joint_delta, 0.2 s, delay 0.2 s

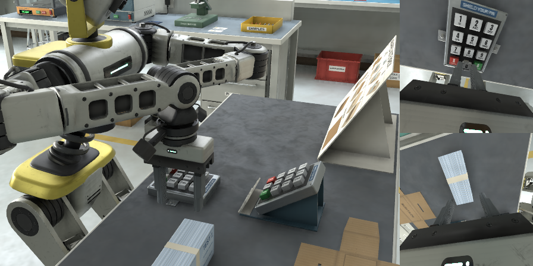R joints 117 61 -108 121 -77 88 -33, 369 -241 142, 0 0 -100, -100 0 0, 60. L joints 84 12 -90 132 -96 93 -61, 220 6 61, 0 0 -100, 0 -100 0, 20. Torso joints 355. Base. Camera 670 -878 588, -35 84 -41, 93 38 -1

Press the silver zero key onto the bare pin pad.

L488505481499477491495480
